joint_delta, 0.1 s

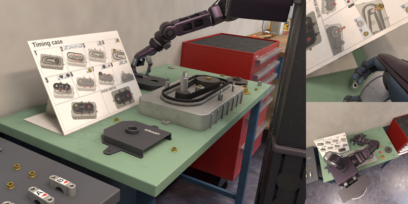R joints 19 61 -46 94 52 -33 9, 456 -300 98, 0 -1 -100, 94 35 0, 30, tips 13 18 104, 20 60 105, 5 60 105, -8 34 53, -18 33 48. Torso joints 883. Base. Camera 41 1000 455, 25 -91 -33, -96 -29 7

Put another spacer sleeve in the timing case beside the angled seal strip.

R571412474334557514410500t500499500i500500500m500500500r500500501l500500501 B500500500
